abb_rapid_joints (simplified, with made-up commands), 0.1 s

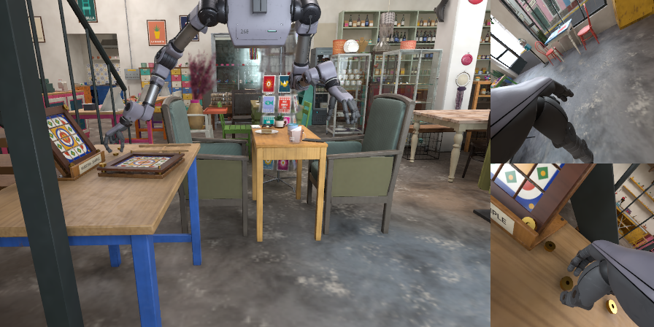R joints -47 44 63 -11 -25 127, 36 -717 811, 1 0 -100, 8 -100 0, 39, tips 15 20 125, 23 74 125, 5 74 126, -11 40 66, -27 37 59. L joints -33 -1 133 -19 -67 32, 280 320 983, 0 0 -100, -86 -50 0, 96, tips 15 12 123, 26 -105 124, 5 -106 125, -16 -106 122, -40 -102 103. Torso joints 619. Base. Camera 1579 -94 1162, -96 2 -27, 2 100 -1
T_ROB_R: MoveAbsJ [-46.6,43.7,62.7,-11.2,-24.9,126.7], v10, fine, tool0;
T_ROB_R: g_MoveTo 39.4;
T_ROB_R: Set_thumb [14.7,19.6,124.8];
T_ROB_R: Set_index [22.9,74.0,125.4];
T_ROB_R: Set_middle [5.0,74.1,125.6];
T_ROB_R: Set_ring [-11.3,40.2,65.7];
T_ROB_R: Set_little [-27.0,37.5,59.1];
T_ROB_L: MoveAbsJ [-33.4,-0.6,132.8,-19.3,-67.4,32.1], v10, fine, tool0;
T_ROB_L: g_MoveTo 96.0;
T_ROB_L: Set_thumb [15.0,12.0,123.1];
T_ROB_L: Set_index [25.9,-105.5,124.4];
T_ROB_L: Set_middle [5.0,-106.2,125.3];
T_ROB_L: Set_ring [-16.1,-106.3,121.7];
T_ROB_L: Set_little [-39.7,-102.0,103.2];
Set_torso [618.9];
Set_base [0.0,0.0,0.0];

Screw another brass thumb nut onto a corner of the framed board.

T_ROB_R: MoveAbsJ [-45.6,43.2,61.6,-11.5,-24.6,126.2], v50, fine, tool0;
T_ROB_R: g_MoveTo 38.1;
T_ROB_R: Set_thumb [14.7,22.2,124.8];
T_ROB_R: Set_index [23.0,72.5,125.3];
T_ROB_R: Set_middle [5.0,72.1,125.6];
T_ROB_R: Set_ring [-11.6,40.4,64.9];
T_ROB_R: Set_little [-27.3,37.3,58.4];
T_ROB_L: Set_index [25.9,-105.4,124.4];
Set_base [0.1,-0.1,0.0];
